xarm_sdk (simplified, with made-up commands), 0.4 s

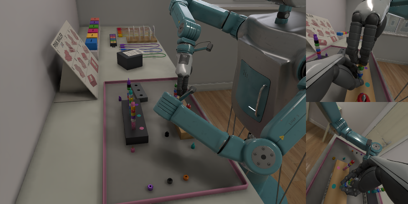R 436 0 136, 0 0 -100, 45 89 0, 6, tips 16 37 124, 23 57 124, 6 60 124. L 440 2 65, -67 -31 -67, -42 91 -1, 6, tips 15 -36 125, 24 -56 125, 6 -59 126. Base. Camera 686 693 547, -17 -83 -54, -98 18 3
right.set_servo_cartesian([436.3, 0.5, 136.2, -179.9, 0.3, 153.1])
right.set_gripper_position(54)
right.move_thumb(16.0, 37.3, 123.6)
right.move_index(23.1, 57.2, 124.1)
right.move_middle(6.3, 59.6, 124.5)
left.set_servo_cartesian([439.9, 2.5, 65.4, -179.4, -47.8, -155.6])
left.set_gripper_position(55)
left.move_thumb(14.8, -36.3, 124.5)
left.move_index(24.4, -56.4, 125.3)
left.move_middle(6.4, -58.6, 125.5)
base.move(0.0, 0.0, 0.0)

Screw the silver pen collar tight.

right.set_servo_cartesian([436.9, 1.5, 136.8, -180.2, -0.2, 109.2])
right.set_gripper_position(0)
right.move_thumb(16.0, 49.2, 119.7)
right.move_index(22.3, 53.3, 122.7)
right.move_middle(6.3, 51.7, 121.6)
left.set_servo_cartesian([439.5, 2.2, 65.1, -179.5, -47.9, -155.6])
left.set_gripper_position(0)
left.move_thumb(16.9, -52.9, 118.6)
left.move_index(22.8, -49.8, 122.9)
left.move_middle(5.8, -49.8, 121.7)
